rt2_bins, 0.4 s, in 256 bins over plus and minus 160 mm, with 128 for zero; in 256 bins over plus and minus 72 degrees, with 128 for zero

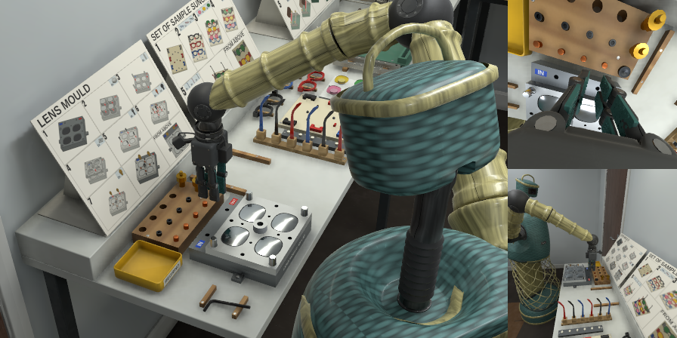R 800 -43 106, -1 0 -100, 61 -79 0, 22. Base. Camera -404 477 1115, 72 -37 -59, -47 -88 -1

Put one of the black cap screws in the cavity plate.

0 177 151 115 128 128 128 206 128 128 128
